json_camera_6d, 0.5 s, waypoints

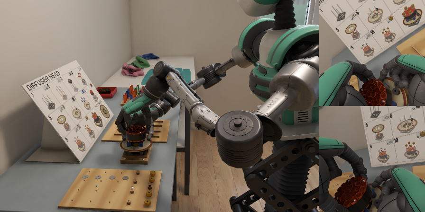R -77 107 936, -7 77 -64, -100 -2 9, 47, tips 16 4 124, 15 89 125, 6 44 74, -10 40 66, -21 39 59. L -78 80 905, 3 94 34, 100 -1 -4, 58, tips 15 -10 124, 24 -83 125, 6 -83 125, -10 -42 56, -22 -41 51. Base. Camera 1296, -2 -94 -34
{"right": {"position": [-0.077, 0.107, 0.936], "rotation": [-0.059, -0.641, -0.765, -0.996, -0.016, 0.090], "gripper": 0.047, "thumb": [0.016, 0.004, 0.124], "index": [0.015, 0.089, 0.125], "middle": [0.006, 0.044, 0.074], "ring": [-0.010, 0.040, 0.066], "little": [-0.021, 0.039, 0.059]}, "left": {"position": [-0.078, 0.080, 0.905], "rotation": [0.029, -0.343, 0.939, 0.999, -0.015, -0.037], "gripper": 0.058, "thumb": [0.015, -0.010, 0.124], "index": [0.024, -0.083, 0.125], "middle": [0.006, -0.083, 0.125], "ring": [-0.010, -0.042, 0.056], "little": [-0.022, -0.041, 0.051]}, "base": [0.000, 0.000, 0.000]}

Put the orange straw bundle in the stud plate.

{"right": {"position": [-0.077, 0.112, 0.939], "rotation": [-0.061, -0.635, -0.770, -0.996, -0.015, 0.092], "gripper": 0.048, "thumb": [0.011, 0.004, 0.124], "index": [0.013, 0.090, 0.125], "middle": [0.006, 0.044, 0.074], "ring": [-0.010, 0.040, 0.066], "little": [-0.021, 0.039, 0.059]}, "left": {"position": [-0.078, 0.089, 0.907], "rotation": [0.029, -0.343, 0.939, 0.999, -0.016, -0.037], "gripper": 0.043, "thumb": [0.016, -0.017, 0.124], "index": [0.024, -0.079, 0.125], "middle": [0.006, -0.078, 0.125], "ring": [-0.010, -0.042, 0.056], "little": [-0.021, -0.041, 0.051]}, "base": [0.000, 0.000, 0.000]}
